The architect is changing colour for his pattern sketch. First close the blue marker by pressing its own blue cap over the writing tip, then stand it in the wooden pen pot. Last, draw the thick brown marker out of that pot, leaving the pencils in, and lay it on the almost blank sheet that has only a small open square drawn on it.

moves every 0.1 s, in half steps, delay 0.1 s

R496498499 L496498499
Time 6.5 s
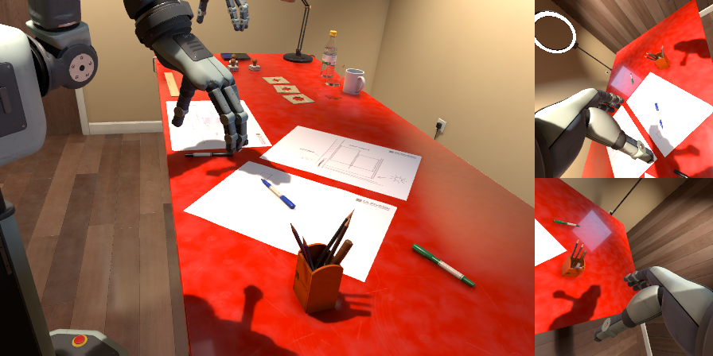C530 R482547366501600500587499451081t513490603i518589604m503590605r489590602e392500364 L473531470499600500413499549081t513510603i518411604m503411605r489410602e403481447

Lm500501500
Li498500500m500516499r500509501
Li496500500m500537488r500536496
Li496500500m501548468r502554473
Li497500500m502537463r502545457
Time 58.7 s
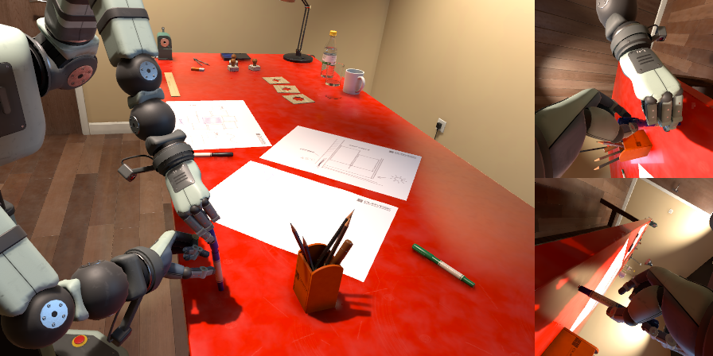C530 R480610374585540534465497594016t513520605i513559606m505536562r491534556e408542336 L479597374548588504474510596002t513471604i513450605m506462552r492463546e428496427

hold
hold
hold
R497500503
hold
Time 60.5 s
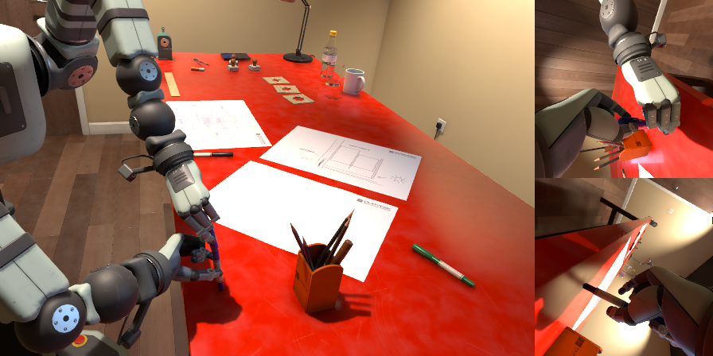C530 R483612375586539534465496593013t513521605i513557606m505536562r491534556e409546336 L479597375548588504474510596002t513471604i513450605m506462552r492463546e428496427

Rt500505500i500494500
Rt500504500i500494500
Rt500504500i501494500
Rt500504500i501494500
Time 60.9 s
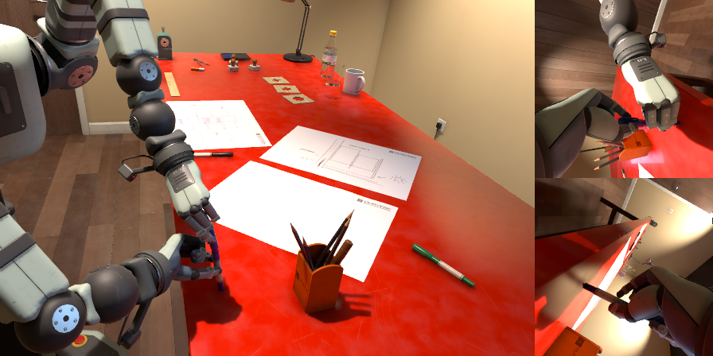C530 R483612375586539534465496594005t513526605i513551606m505536562r491534556e409546336 L480597375548588504474510596002t513471604i513450605m506462552r492463546e428496427

Rt500505500i501494500
Rt500502499i500496499
Rt500506498i501492497m500500499r500500499
Rt501510496i502488495m500500497r500500497
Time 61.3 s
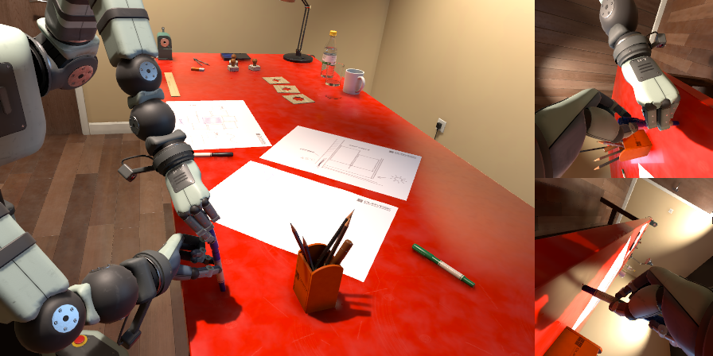C530 R483612375586539534465496594002t513527605i514546606m505536562r491534555e409546336 L479597375548588504474510596002t513471604i513450605m506462552r492463546e428496427

Rt501512496i501492496
Rt501514497i502491496m500500497
R497498503500500503500t501513497i502491496m500500497r500500498 L501498501499500504500
R500496503497500506500r500500498 L506500503499500510500
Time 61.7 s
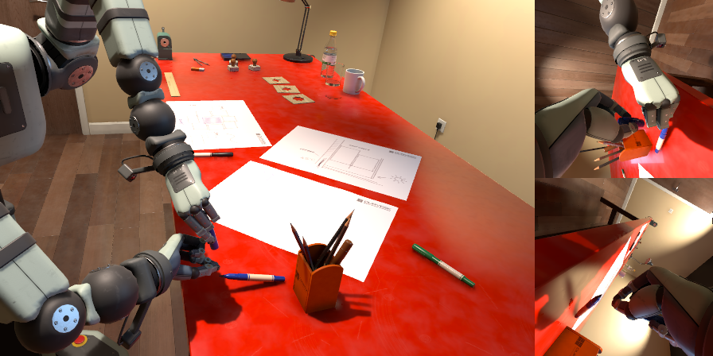C530 R483612375585540534465496594000t513535603i518540604m505537559r491534552e409546336 L480597374547588504473510596002t513471604i513450605m506462552r492463546e429496428

R503496503499500507500m500500497r500500498 L509502506497500514500
R503498503497500509500r500500498 L511502506497500517500
R503498503497500509500m500500497r500500498 L513500504497500517500
R503496503497500509500t502499501i495500500r500501498 L510500504496502518500
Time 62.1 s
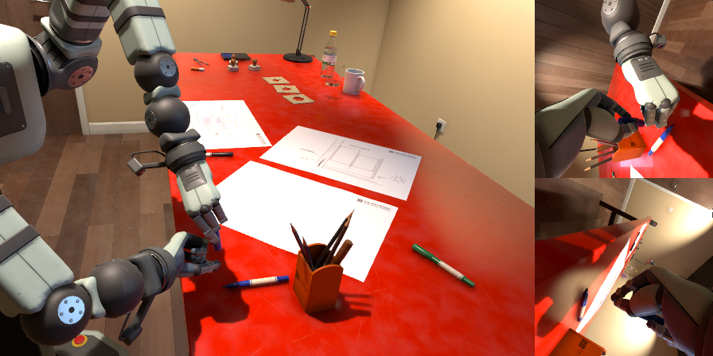C530 R484612375583545533465496594000t511538603i519537604m505537556r492534550e409545337 L482597375536593502472508596002t513471604i513450605m506462552r492463546e434497433

R501496501497500509500t502499501m500501499 L510502504496502518500
R501496501497500509500m500501501r500501500 L510502504497500517500
R500498503t503502499i499497499m500500502r500500501 L507500504497500514500
R500498503499500504500t504502499i501499499m500500502r500500502 L504498501499500510500
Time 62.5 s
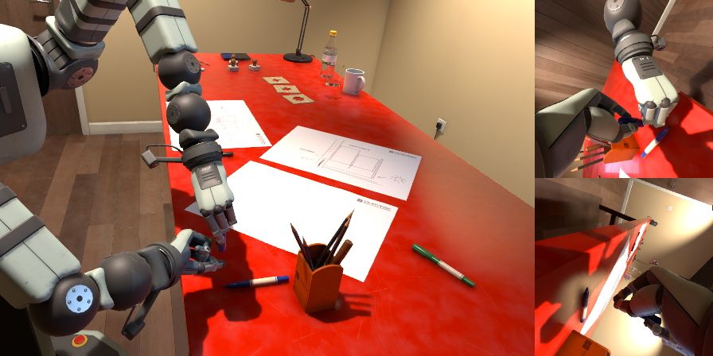C530 R485612376580551532465495594000t508535604i515540605m505537555r491535549e409544338 L484598376523597500472507596002t513471604i513450605m506462552r492463546e439499437

Rm500499503r500500502
Rt504501500i501500500r500500502
Rm500500502
Rr500499502
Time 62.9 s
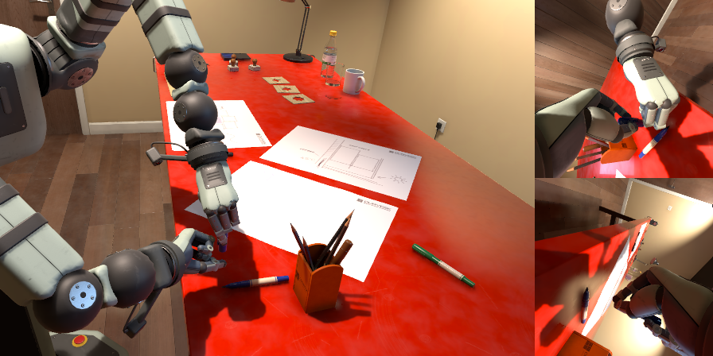C530 R485612376579552532465495594000t508535603i516539604m505536558r491535551e409544338 L485598376522598500472506596002t513471604i513450605m506462552r492463546e440499438

Rm500500501
Ri500501500
Rm500500501
hold
Rt503501500i500502501
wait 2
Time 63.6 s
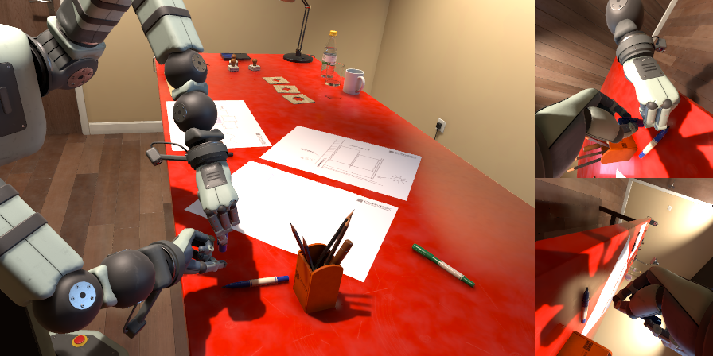C530 R485612376579552532465495594000t508534603i516540605m505537559r491534553e409544338 L485598376522598500472506596002t513471604i513450605m506462552r492463546e440499438

Rt503502499i501499499
Rm500500499r500501499 L501492504
Rm500500498 L509480508
R500500503499500501500t502499500i500501500m500500499 L516466518
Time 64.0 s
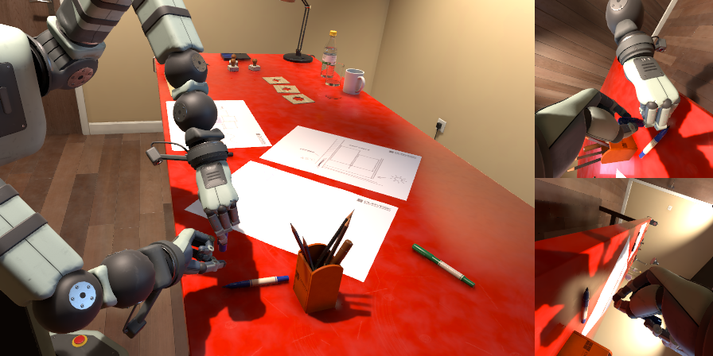C530 R485612376579552532465495594000t509535603i517540604m505537559r491534552e409544338 L485597376522598500472506596002t513471604i513450605m506462552r492463546e440499439

R507502504497502506500t502492501i499508502m500500501r500499501 L520454534
R516506507493504513500t502484501i499517502m500500504r500499503 L520452551
R526510508490504518500t501483501i498520501r500499503 L516458563
R531514508489504523500t501488500i499514500 L512464568
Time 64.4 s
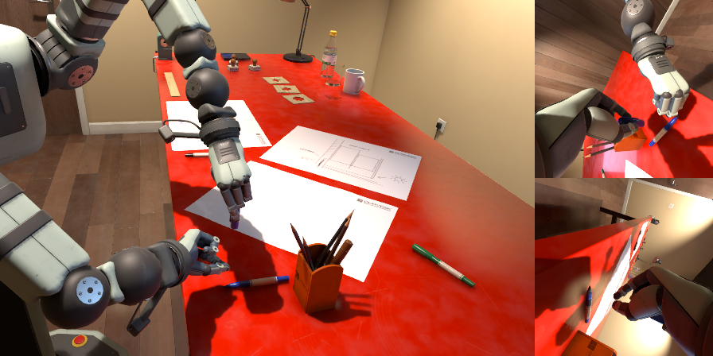C530 R488613376576558529467496594005t511526604i516551606m505537561r492534554e410546340 L490588384522598500472507596002t513471604i513450605m506462552r492463546e437494449

R533514510488506524500t501494500i498507499m500500501r500500501 L508470564
R531514508487506521500t501498500 L506474551
R528512508489504520500t501500501i498500500 L503480534
R523508505490504516500 L500488520
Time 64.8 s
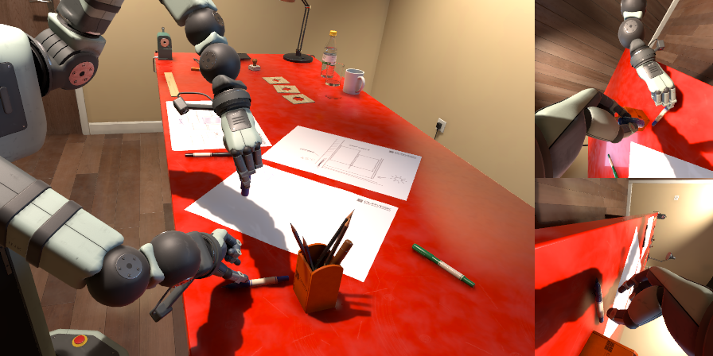C530 R495617378565573521471499596019t512517604i514561605m505537562r492534555e412558345 L493582397522598500472507596002t513471604i513450605m506462552r492463546e434491458

R516506501494504511500i499499500
R506502500497502506500t501501500
hold
R494496500
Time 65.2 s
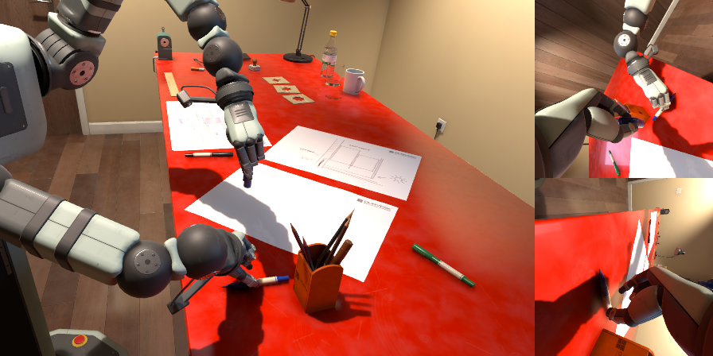C530 R499619379559579517473500596018t512518605i513560605m505537562r492534555e412566349 L493581399522598500472507596002t513471604i513450605m506462552r492463546e434491459

hold
hold
R494498500500500500500
Rt500501500i500499500 Lt500490497i502511496
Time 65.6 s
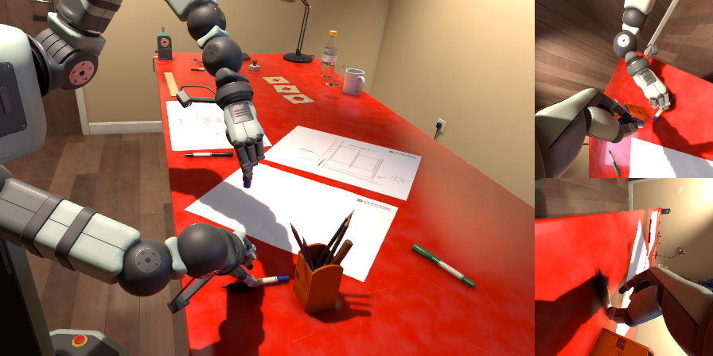C530 R499619379559579517473500596017t513519604i513560605m505537562r492534555e412566349 L493581399522598500472507596002t513471604i513450605m506462552r492463546e434491459

R494500503t500504499i500496499
R497504506t500501500i500499500
R499506507500502500500 L496498499499500501500
R497506506
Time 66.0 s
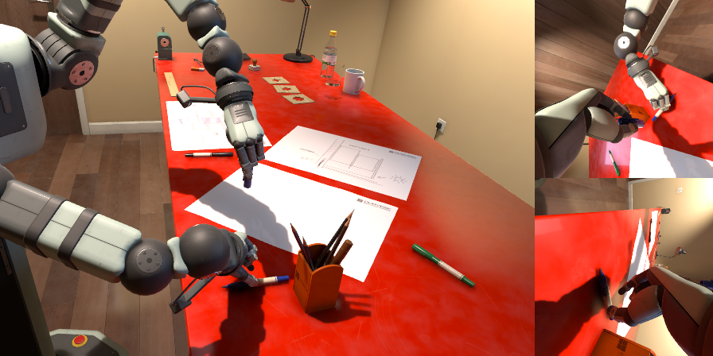C530 R500620379559579516474500597015t513520604i513559605m505537562r492534555e412567350 L493581399521598499472507596003t513471604i513450605m506462552r492463546e434491459

R497506503
R494508503t500504499i500495499
R493510501t500500501i499499500e500502500
R494508500t500501500i500498500e500498497
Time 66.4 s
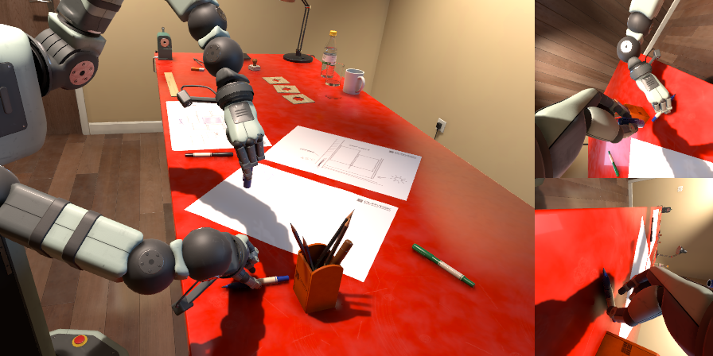C530 R500623380559579516474500597012t513522604i513557605m505537562r492534555e412569351 L493581399521598499472507596003t513471604i513450605m506462552r492463546e434491459

R494506500t500505499i500495499m500500499r500500499
R493508499t500501500i500501500m500500501r500500501
R493510501t500499500i500501500e499504501
R493508501m500500501r500500501
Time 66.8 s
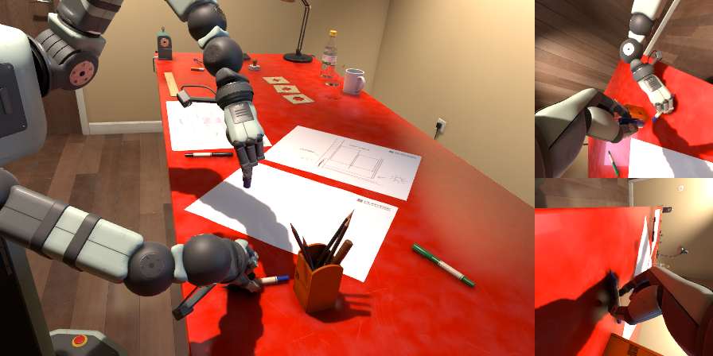C530 R500625380559579516474500597010t512523604i513555605m505536562r492534555e412569351 L493581399521598499472507596003t513471604i513450605m506462552r492463546e434492459

R493498499i499502501e500506503
Ri500503501e499510504
hold
hold
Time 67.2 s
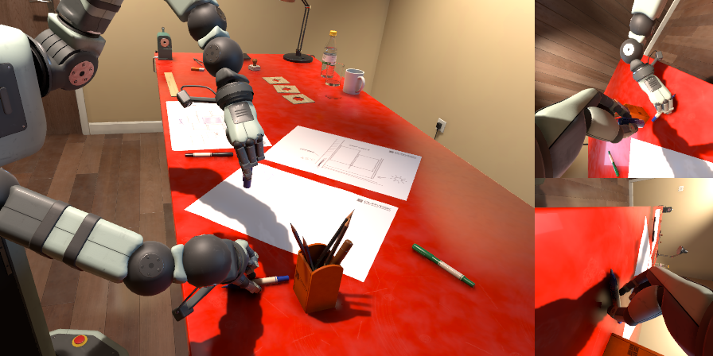C530 R500624380559579516474500597013t513521604i513557605m505536563r491534556e412569351 L493581399521598499472507596003t513471604i513450605m506462552r492463546e434492459

hold
Lt502489497
R493498501t500502500i500497500
Rt500505500i500495500
Ri500494500
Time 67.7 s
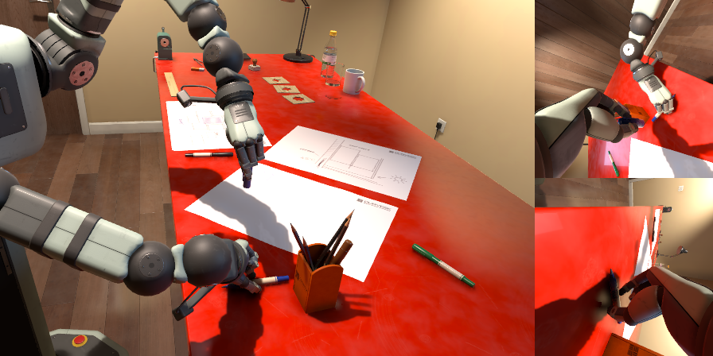C530 R500624380559579516474500597011t512522604i512556606m505536563r491534556e412569351 L493581399521598499472507596003t513471605i513450605m506462552r492463546e434492459

Rt500504500i501494500
Rt500504500i501493499
Ri501493499
Rt500504500i501493500
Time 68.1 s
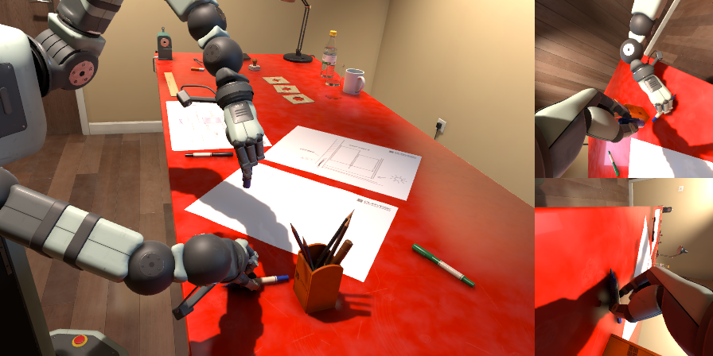C530 R500624380559579516474500597004t513527604i513550606m505536563r491534556e412569351 L493581399521598499472507596003t513471605i513450605m506462552r492463546e434492459

R493496499t500501500i500498500
Rt501505499i501495498m500500499r500500499
R494498500t501508497i501492496m500500497r500500497
Rt501505498i501496498
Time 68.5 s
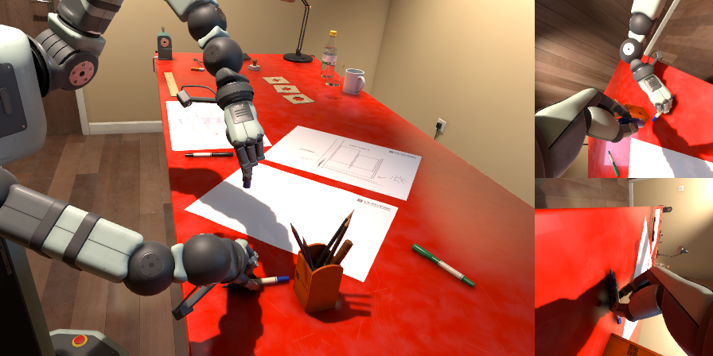C530 R500624380559579516474500597002t513528605i513548605m505537562r491534555e412569351 L493581399521598499472507596003t513471605i513450605m506462552r492463546e434492459

Rm500500497
Rt500504499m500500497r500500498
Rr500500498
Rm500500497r500500498
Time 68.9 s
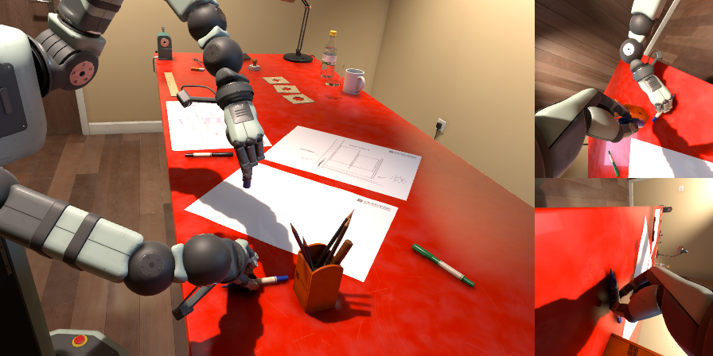C530 R500624380559579516474500597002t513528604i514548605m505537558r492534552e412569351 L493581399521598499472507596003t513471605i513450605m506462552r492463546e434492459

R492494500
R483480497e503456475
R473466493501502501500r500501499e505422460
R466458489504508507500
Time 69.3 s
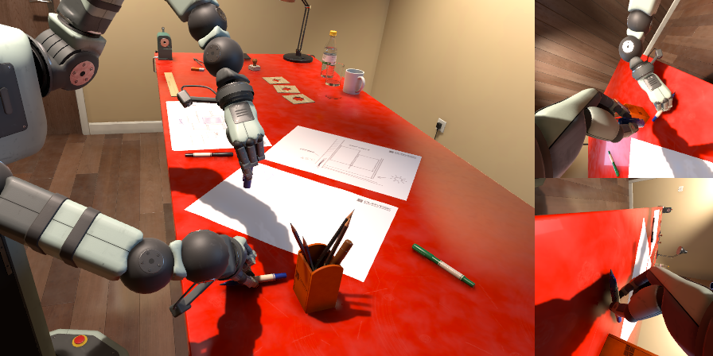C530 R498621380559579516475500597002t513528604i514548605m506537556r492534551e412559346 L493581399521598499472507596003t513471605i513450605m506462552r492463546e434492459

R469458492509514517500
R479466496516522527500t501505499i501495499
R484474499520528534500t501504499i500496499
R489478497522530535500
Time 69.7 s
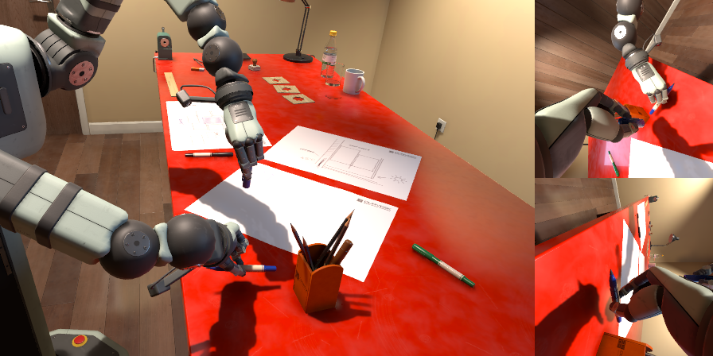C530 R494614378549586516489488599002t513528604i514549605m506537556r492535550e411550342 L493581399521598499472507596003t513471605i513450605m506462552r492463546e434492459

R489478497522530535500
R489480497522530538500
R491480497522530538500
R493486496522530535500
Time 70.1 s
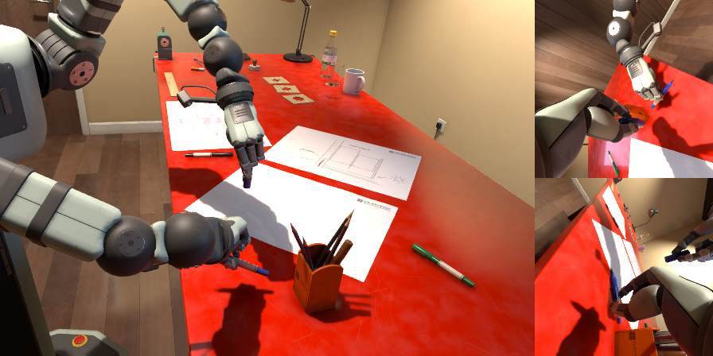C530 R491610378525594524521471593002t513528604i513548605m506537556r492535550e410549338 L493581399521598499472507596003t513471605i513450605m506462552r492463546e434492459

R494492497522530535500
R496496496522530535500
R497498497520530537500
R497498497520530537500
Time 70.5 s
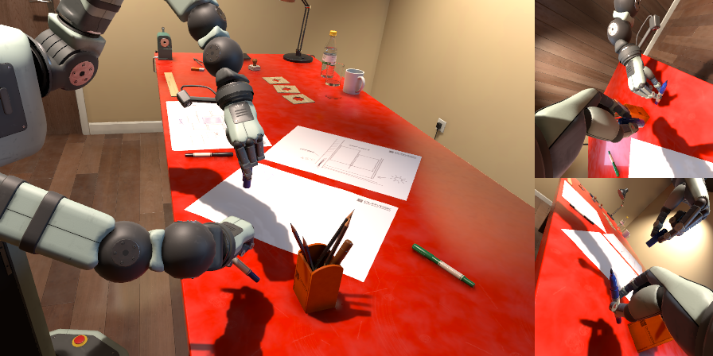C530 R491609378506593536550466580002t513528604i513548605m506537556r492535550e409552335 L493581399521598499472507596003t513471605i513450605m506462552r492463546e434492459

R497500497522532535500
R499498496522532535500 Li501509497
R497500497522530535500 L496498496
R496500496522530535500 L493500482500502497500
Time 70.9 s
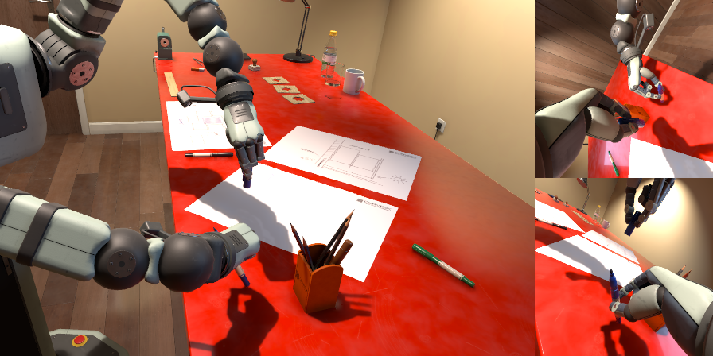C530 R490609377491585552576472559002t513528604i513548605m506537556r492535550e408555333 L493581398521598499472507596003t513471605i513450605m506462552r492463546e434492459

R497500494520530537500 L491502469501502496500
R496502496520530537500 L490504459501502496500
R496502496520530534500 L487504453501504496500
R496500496520528531500 L485504452503504494500
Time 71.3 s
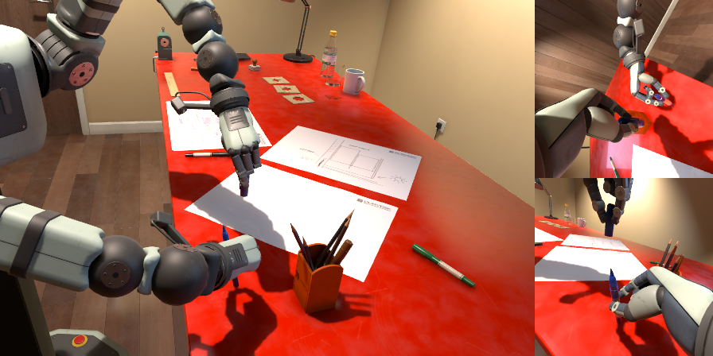C530 R490609377484571568593488535002t513528604i513548605m506537556r492535550e406556330 L491582390524597500474507596003t513471605i513450605m506462552r492463546e434492453

R496498499516522527500 L487502453501504493500
R496498499510516518500 L488504455501504493500
R494500500506510511500 L488504458500504494500
R496500501503504506500 L490502465501502496500
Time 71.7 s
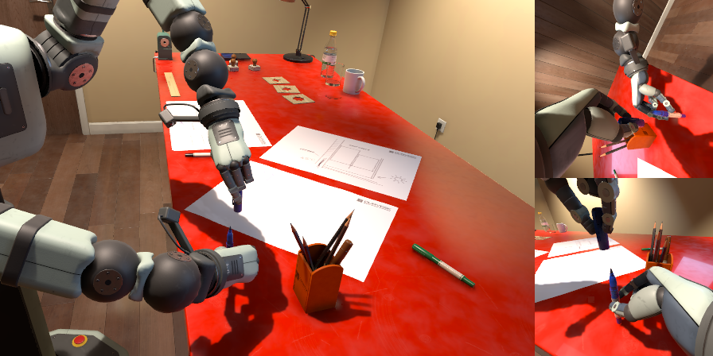C530 R490609377483562577598500522002t513528604i513548605m506537556r492535550e405557328 L489583380529596500477507597003t513471605i513450605m506462552r492463546e434493445

R497498500 L493500473500502497500
hold
hold
hold
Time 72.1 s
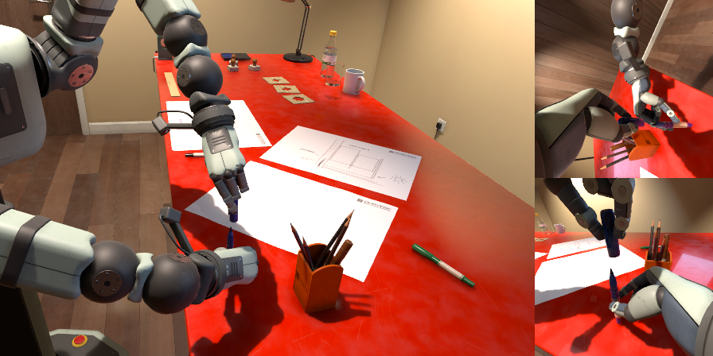C530 R490609377483562577598500522002t513528604i513548605m506537556r492535550e405557328 L488583377530596500478507597003t513471605i513450605m506462552r492463546e433493442

hold
hold
R497502500500500497500 L497500500
R496504501503500494500
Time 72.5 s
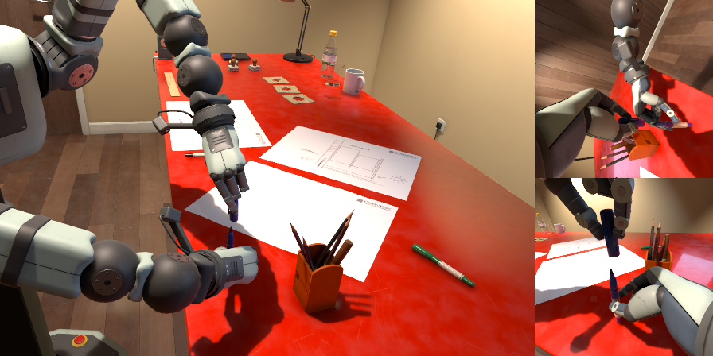C530 R490610377483562577598500522002t513528604i513548605m506537556r492535550e405557328 L488583377530596499478507597003t513471605i513450605m506462552r492463546e433493442

R496504501
hold
R497500500
hold
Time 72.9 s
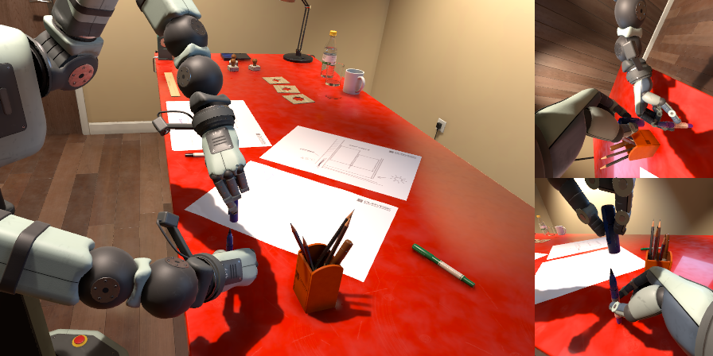C530 R490610377484561577598498522002t513528604i513548605m506537556r492535550e405558328 L488583377530596499478507597003t513471605i513450605m506462552r492463546e433493442

R496500501
R496500501
R497500500
R497502500
hold
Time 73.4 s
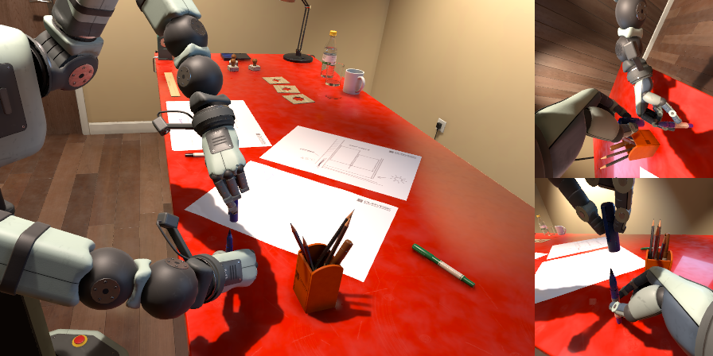C530 R490611377484561577598498522002t513528604i513548605m506537556r492535550e405559328 L488583377530596499478507597003t513471605i513450605m506462552r492463546e433493442

hold
R497500500
hold
hold
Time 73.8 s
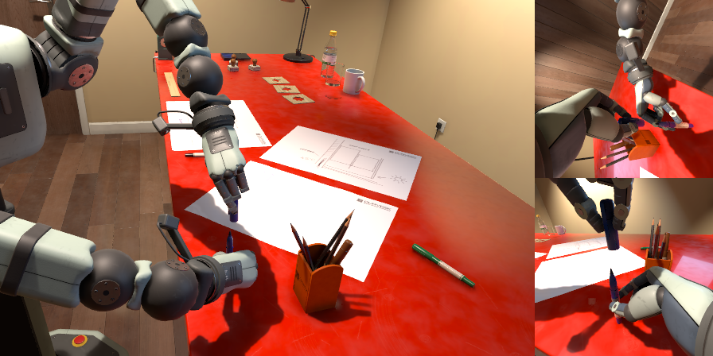C530 R490611377484561577598498522002t513528604i513548605m506537556r492535550e405559328 L488583377530596499478507597003t513471605i513450605m506462552r492463546e433493442

L494508503501500499500
L490520507
L492522506
L494520503
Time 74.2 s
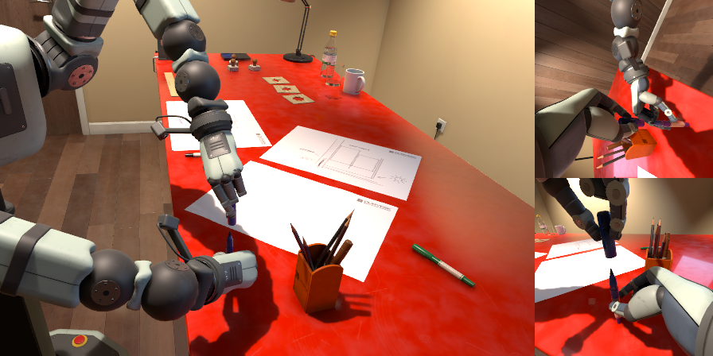C530 R490611377484561577598498522002t513528604i513548605m506537556r492535550e405559328 L487587378530595500478507597003t513471605i513450605m506462552r492463546e434494441

L496520501
L499518501
L499518501
L497518500
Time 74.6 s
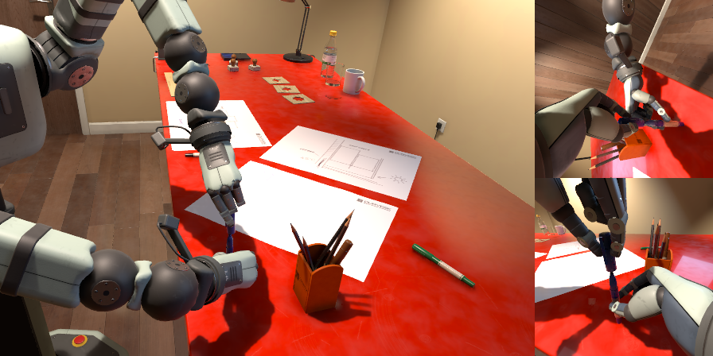C530 R490611377484561577598498522002t513528604i513548605m506537556r492535550e405559328 L487591378530595500478507597003t513471605i513450605m506462552r492463546e436495440

L497520500
L496518501
L499516501
Rt499504499 L499514501
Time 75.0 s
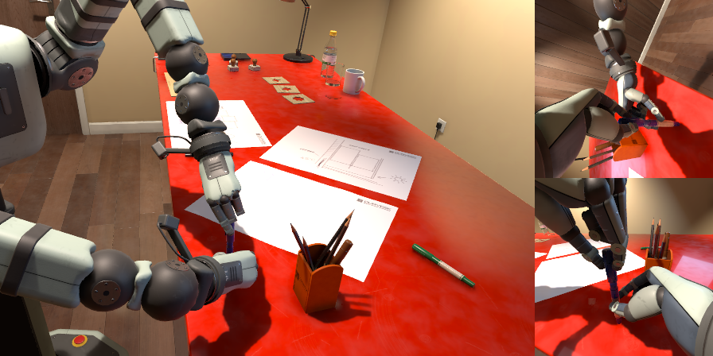C530 R490611377484561577598498522002t513528604i513548605m506537556r492535550e405559328 L487596378530595500478507597003t513471605i513450605m506462552r492463546e438498439

L497508500
hold
hold
hold
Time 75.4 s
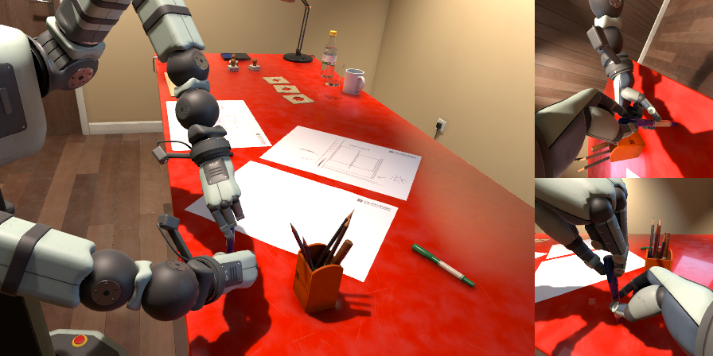C530 R490611377484561577598498522002t513528604i513549605m506537556r492535550e405559328 L487597378530595500478507597003t513471605i513450605m506462552r492463546e439499438

L499500501t501491497i501508498
L499504501t501492497i501506498r500500501
L499508501t501494498i501505498m500500501
L497508500t500495498i501505498m500501502r500501502
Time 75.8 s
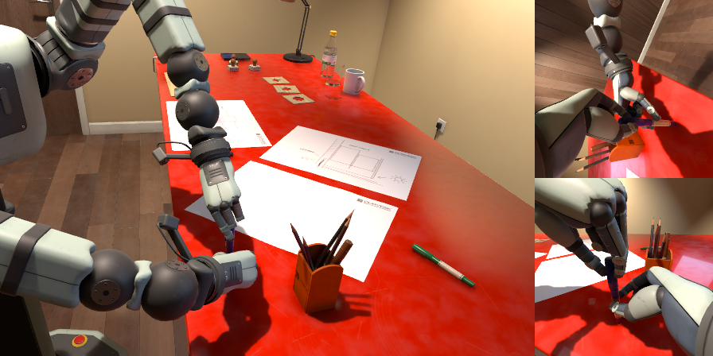C530 R490611377484561577598498522002t513528604i513549605m506537556r492535550e405559328 L487598378530595500478507597003t514471604i513449605m506462552r492463547e439499438

L497508500t500496499i501505499
L497510500i500504499m500501503r500501502
L499512501r500501502
L499512501m500500502
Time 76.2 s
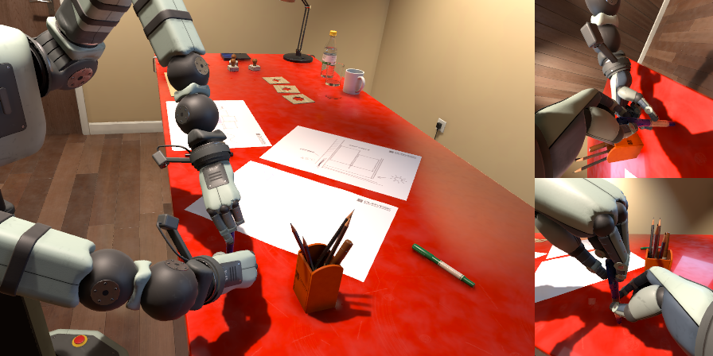C530 R490611377484561577598498522002t512528604i513549605m506537556r492535550e405559328 L487599378530595500478507597002t513471604i513449605m506463555r492465549e440500437

L499512501t501497499m500500502
L497516503r500500501
L497520503
Rt501504499i501494498 L497522503r500500501
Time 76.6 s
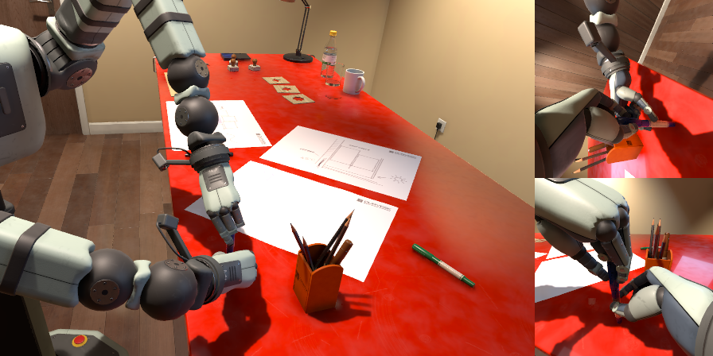C530 R490611377484561577598498522002t512528604i513549606m506537556r492535550e405559328 L487600377531595499479508597003t513472604i513449605m506463555r492465550e441501437

Rt501505499i501493498r500500499 L499524504i500503499
Rt501506498i501492497m500501499r500501498 L497528506t500496499
Rt502507498i502491497m500500498 L499532507
Rt502508497i502489496m500500498r500501498 L499536507
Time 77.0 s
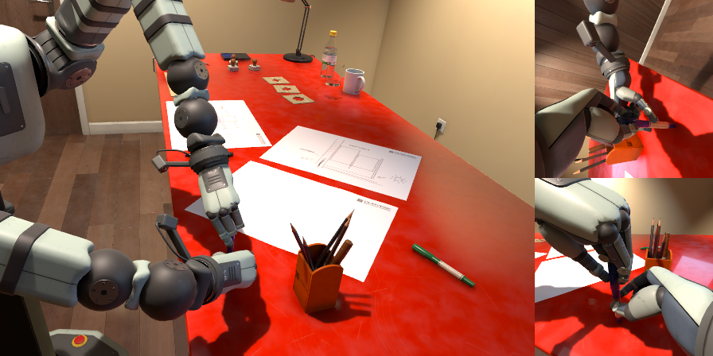C530 R490611376484561577598498522002t512529604i513549605m506537556r491535549e405559328 L487600377532595498479509597003t513472604i513450605m506463554r492465551e441501437

R500500500t502508497m500500498 L501500501500500500500
Ri502488496 L501500501
Rm500501499
Rt500509497i501490496
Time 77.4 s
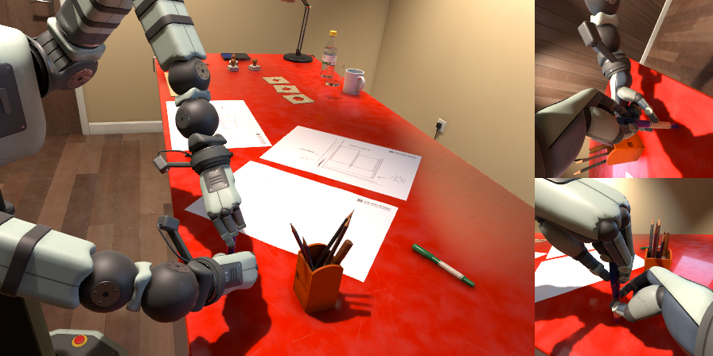C530 R490612376484561578598498522002t513529604i514548605m506537553r491536547e405559328 L488600376532595498479509597003t513472604i513449605m506463557r492465551e441501437

R494498503i501490496
hold
Rt501505499i501494498 Lt500494499i501506499m500500501
Rt501503500i501496499m500500501 L499500501t501490497i502510497m500500499r500500499
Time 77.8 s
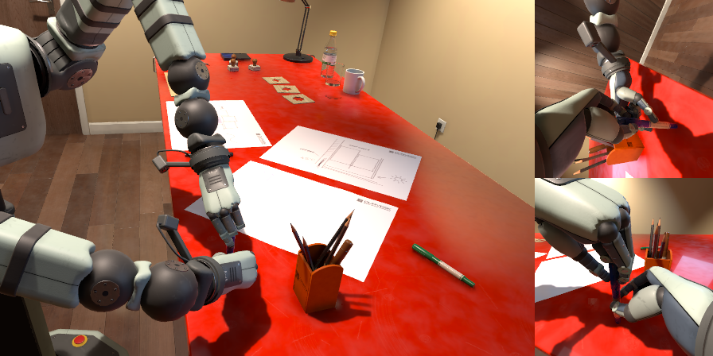C530 R490611376484561577598498522002t513529604i513548605m506538553r491536547e405559328 L487600377532595498479509597003t513472604i513449605m506463557r492465551e441501437

Rm500499502r500500501 Lt501489497i502511497m500500498r500500498
Rr500499502 Li502511496
Rt500502499i500497499r500500501 Lm500500498r500500498
Rt500501500i500499500m500501499r500500499 Lm500500498r500499498
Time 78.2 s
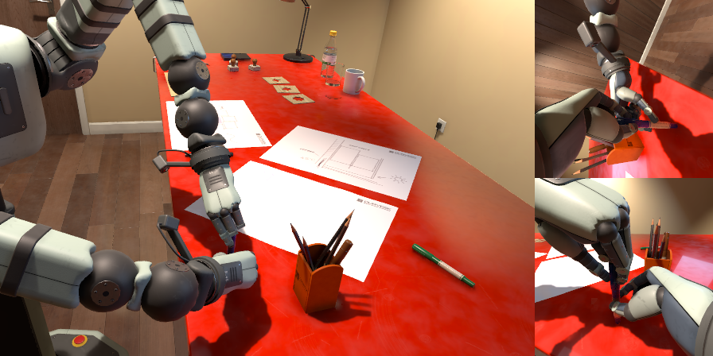C530 R490611376484561577598498522002t513528604i514549605m506537555r491535549e405559328 L487600377532595498479509597002t513471604i514451605m506463555r492465549e441501437

Rt500499500i500500499m500501499 Lt501489497
Rt500499500i500501500
Rt500498500 Li501509497m500499499r500499499
Ri500501500
Rt500496500i500503500
Rt500493500i500508500m500499502r500499503
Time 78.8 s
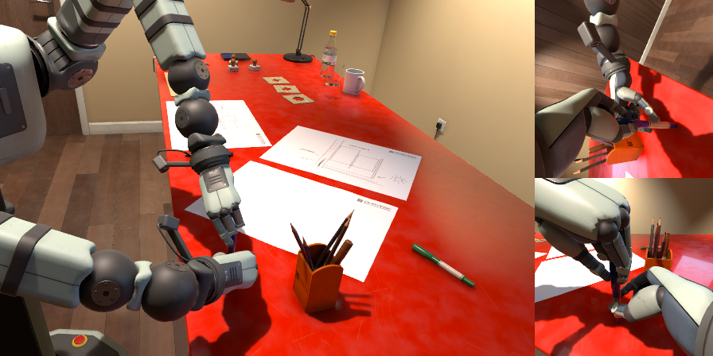C530 R490612376484561577598498522006t513526604i513551605m506538554r491536547e405559328 L487600377532595498479509597002t512471604i514450605m506462553r492463547e441501437

Rt500491500i499510500m500499503r500499504
Rt500494500r500499505 Lt503489496i501510496
Rm500499506r500499505
Rm500500505r500499504
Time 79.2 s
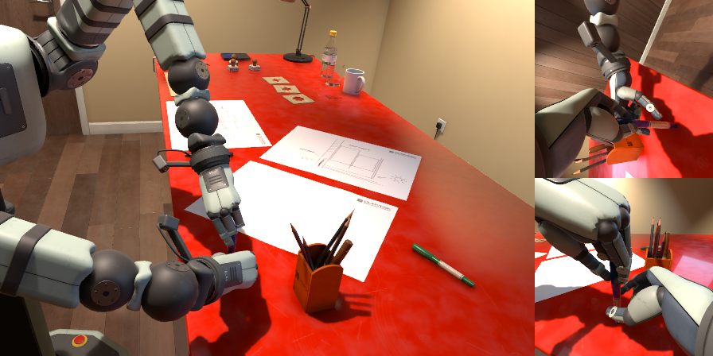C530 R490612376484561577598498522018t513518604i513560605m506537557r492534552e405559328 L487600377532595498479509597002t512471604i513450605m506462553r492463547e441501437

Rt500499500 Lt502492498i501508498
Rm500500502
Rr500500501 Lt502491497i501509497
Lt502490497i502511496
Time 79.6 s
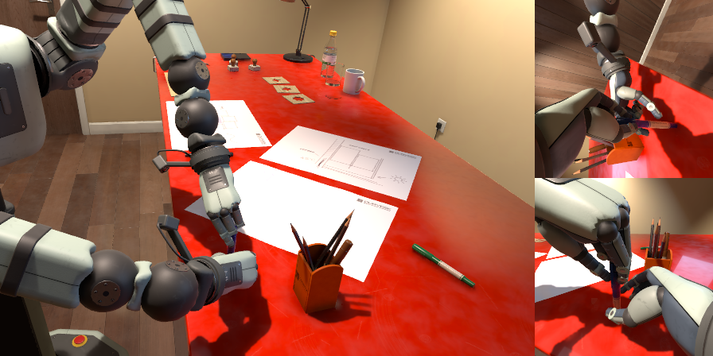C530 R490611376484561577598498522019t513517604i512561605m506536562r492534555e405559328 L487600377532595498479509597002t513471604i513450605m506462553r492463547e441501437

R499498496
R501494482
R500490469 L497494500
R494484458497502500500 L497476500
